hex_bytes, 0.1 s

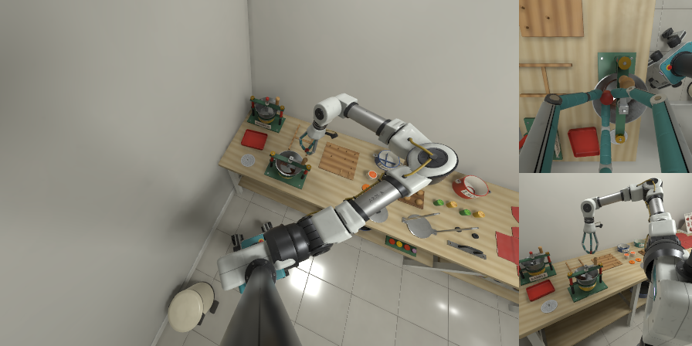R 256 811 493, -1 100 0, -81 0 -59, 14, tips 0 -12 201, 13 8 200, -12 7 200. Camera 1892, 0 92 40, 100 0 0

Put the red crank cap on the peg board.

8797018C7800800800EAE800800800800800800800800800
